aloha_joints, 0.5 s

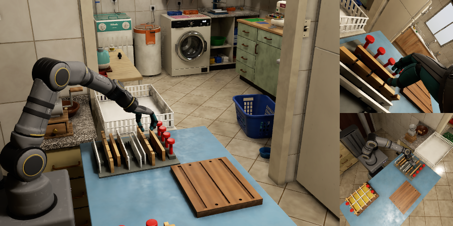R joints -32 23 9 99 -54 37 79, 498 277 129, 7 -1 -100, 100 -1 7, 22, tips 13 22 105, 20 57 105, 5 57 105. Torso joints 578. Base. Camera 190 -1015 752, 28 88 -39, 95 -31 -2
[-0.565, 0.410, 0.157, 1.730, -0.946, 0.641, 1.380, 0.27, 0.013, 0.022, 0.105, 0.020, 0.057, 0.105, 0.005, 0.057, 0.105, 0.578, 0.000, 0.000, 0.000]

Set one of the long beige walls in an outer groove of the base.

[-0.678, 0.573, 0.117, 1.630, -1.048, 0.643, 1.550, 0.28, 0.013, 0.022, 0.105, 0.020, 0.056, 0.106, 0.005, 0.056, 0.105, 0.578, 0.000, 0.000, 0.000]
